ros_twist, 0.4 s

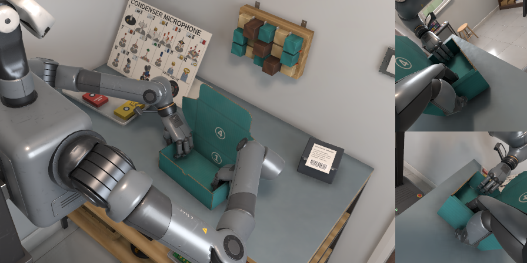R 498 -232 23, -1 -1 -100, -7 100 -1, 16, tips 16 34 121, 25 68 123, 6 65 124, -14 66 120. L 508 -1 35, 0 1 -100, 3 100 1, 8, tips 16 -36 121, 25 -60 123, 6 -61 123, -14 -61 120. Camera -246 -700 1059, 58 47 -67, 67 -74 7

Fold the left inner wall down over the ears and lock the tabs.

right_twist: {linear: {x: -0.001, y: -0.002, z: 0.045}, angular: {x: 0.00, y: 0.00, z: 0.00}}
right_gripper: {position: 0.030}
right_thumb: {thumb_x: 0.001, thumb_y: -0.007, thumb_z: 0.003}
right_index: {index_x: -0.001, index_y: 0.001, index_z: 0.002}
right_middle: {middle_x: 0.000, middle_y: -0.001, middle_z: -0.001}
right_ring: {ring_x: 0.000, ring_y: 0.000, ring_z: 0.000}
left_twist: {linear: {x: 0.001, y: 0.000, z: 0.001}, angular: {x: 0.00, y: 0.00, z: 0.00}}
left_gripper: {position: 0.000}
left_thumb: {thumb_x: 0.000, thumb_y: -0.004, thumb_z: -0.002}
left_index: {index_x: 0.000, index_y: 0.000, index_z: 0.000}
left_middle: {middle_x: 0.000, middle_y: 0.000, middle_z: 0.000}
left_ring: {ring_x: 0.000, ring_y: 0.003, ring_z: 0.000}
